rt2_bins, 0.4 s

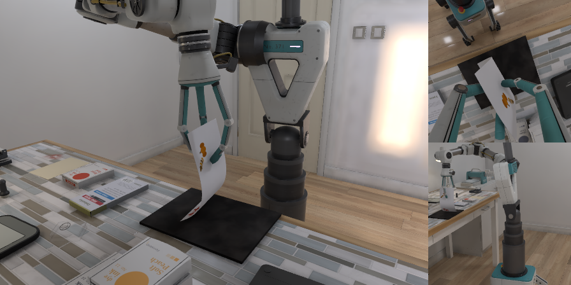R 497 -17 932, -1 10 -99, 83 55 5, 0, tips 0 -4 201, 7 6 201, -6 4 202. Base. Camera 1022 288 1168, -83 -46 -32, -48 88 -2

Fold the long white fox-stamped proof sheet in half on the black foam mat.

0 128 126 113 184 131 129 248 128 135 125 120 123 124 134 124 124 128 128 128
